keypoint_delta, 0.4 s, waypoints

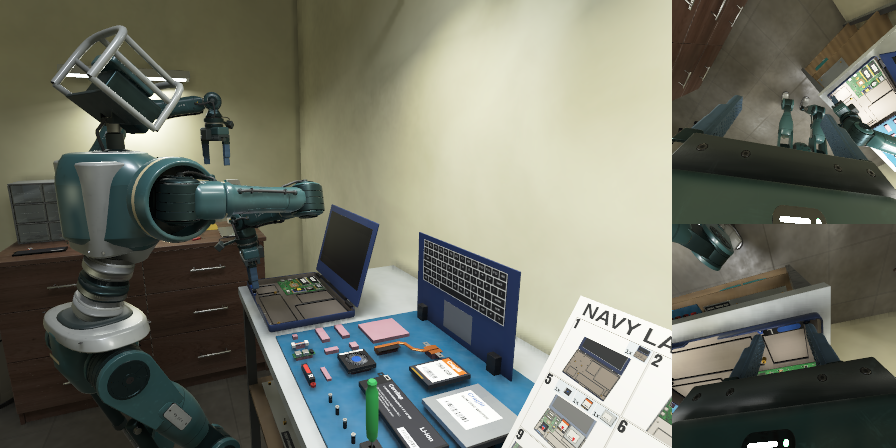R -268 452 1199, 10 99 3, -37 1 93, 58. L -434 84 1447, 0 100 0, 78 0 -63, 110. Base. Camera 490, 0 21 98, 100 1 0

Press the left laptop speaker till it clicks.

R500500500490500527511500474 L500500500
